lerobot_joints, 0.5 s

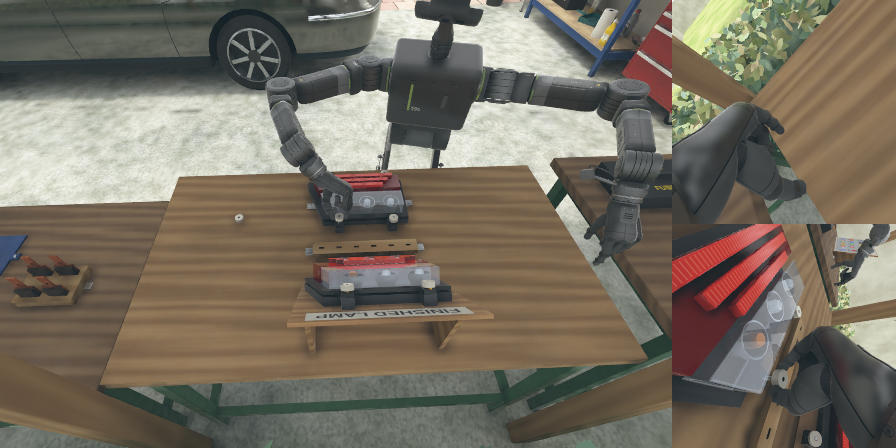R joints 100 53 -87 83 124 -61 -92, 593 -215 65, 45 13 -88, -25 97 1, 10, tips 15 29 124, 15 63 125, 7 45 63, -10 43 56, -22 42 52. L joints 128 72 -118 88 88 -53 18, 574 462 73, 0 0 -100, -100 -1 0, 47, tips 15 -5 125, 15 -89 126, 6 -43 74, -10 -40 66, -21 -39 60. Torso joints 176. Base. Camera 1200 -88 783, -62 -14 -77, -21 98 -1
{"right_j1.pos": 100.2, "right_j2.pos": 53.0, "right_j3.pos": -87.2, "right_j4.pos": 83.3, "right_j5.pos": 123.6, "right_j6.pos": -60.9, "right_j7.pos": -92.0, "right_grip.pos": 11, "right_thumb_x.pos": 14.9, "right_thumb_y.pos": 28.7, "right_thumb_z.pos": 124.0, "right_index_x.pos": 15.2, "right_index_y.pos": 63.3, "right_index_z.pos": 125.3, "right_middle_x.pos": 6.7, "right_middle_y.pos": 44.8, "right_middle_z.pos": 63.1, "right_ring_x.pos": -10.1, "right_ring_y.pos": 42.8, "right_ring_z.pos": 56.3, "right_little_x.pos": -22.2, "right_little_y.pos": 41.8, "right_little_z.pos": 51.6, "left_j1.pos": 127.9, "left_j2.pos": 71.9, "left_j3.pos": -118.4, "left_j4.pos": 87.9, "left_j5.pos": 87.8, "left_j6.pos": -53.0, "left_j7.pos": 17.9, "left_grip.pos": 49, "left_thumb_x.pos": 15.1, "left_thumb_y.pos": -4.5, "left_thumb_z.pos": 124.6, "left_index_x.pos": 15.1, "left_index_y.pos": -89.2, "left_index_z.pos": 125.8, "left_middle_x.pos": 5.9, "left_middle_y.pos": -43.5, "left_middle_z.pos": 74.0, "left_ring_x.pos": -9.6, "left_ring_y.pos": -39.9, "left_ring_z.pos": 66.1, "left_little_x.pos": -21.0, "left_little_y.pos": -39.3, "left_little_z.pos": 59.7, "t1.pos": 176.2, "forward.pos": 0.0, "left.pos": 0.0, "turn_left.pos": 0.0}

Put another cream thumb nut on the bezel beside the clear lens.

{"right_j1.pos": 98.7, "right_j2.pos": 53.1, "right_j3.pos": -87.1, "right_j4.pos": 83.4, "right_j5.pos": 123.2, "right_j6.pos": -59.9, "right_j7.pos": -92.8, "right_grip.pos": 0, "right_thumb_x.pos": 15.7, "right_thumb_y.pos": 36.2, "right_thumb_z.pos": 122.2, "right_index_x.pos": 16.2, "right_index_y.pos": 55.9, "right_index_z.pos": 123.3, "right_middle_x.pos": 6.7, "right_middle_y.pos": 44.9, "right_middle_z.pos": 63.0, "right_ring_x.pos": -10.7, "right_ring_y.pos": 43.6, "right_ring_z.pos": 55.3, "right_little_x.pos": -21.0, "right_little_y.pos": 40.9, "right_little_z.pos": 51.4, "left_j1.pos": 127.9, "left_j2.pos": 71.9, "left_j3.pos": -118.4, "left_j4.pos": 87.9, "left_j5.pos": 87.8, "left_j6.pos": -53.0, "left_j7.pos": 17.9, "left_grip.pos": 49, "left_thumb_x.pos": 15.3, "left_thumb_y.pos": -4.6, "left_thumb_z.pos": 124.6, "left_index_x.pos": 15.1, "left_index_y.pos": -89.4, "left_index_z.pos": 125.8, "left_middle_x.pos": 5.7, "left_middle_y.pos": -43.5, "left_middle_z.pos": 74.1, "left_ring_x.pos": -9.7, "left_ring_y.pos": -39.9, "left_ring_z.pos": 65.9, "left_little_x.pos": -20.7, "left_little_y.pos": -39.3, "left_little_z.pos": 59.7, "t1.pos": 176.3, "forward.pos": 0.0, "left.pos": -0.2, "turn_left.pos": 0.0}
